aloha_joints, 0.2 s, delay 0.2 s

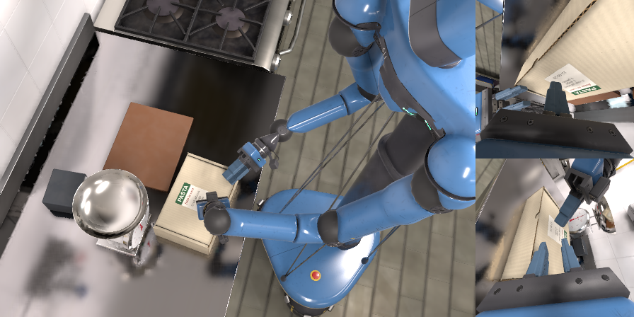R joints -1 -34 112 67 -19 36, 411 -143 1000, 89 32 -32, 39 -18 90, 28. L joints -22 19 81 34 -91 -75, 494 -91 1000, -11 -56 -82, 98 -18 0, 0. Torso joints 834. Base. Camera 671 422 2469, -19 -38 -90, -94 35 5
[-0.392, 0.332, 1.407, 0.597, -1.591, -1.303, 0.00, -0.018, -0.591, 1.950, 1.168, -0.333, 0.624, 0.30, 0.834, 0.000, 0.000, 0.000]

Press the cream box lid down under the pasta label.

[-0.305, 0.386, 1.465, 0.616, -1.731, -1.309, 0.52, 0.064, -0.692, 2.206, 0.727, -0.553, 1.042, 0.73, 0.834, 0.000, 0.000, 0.000]
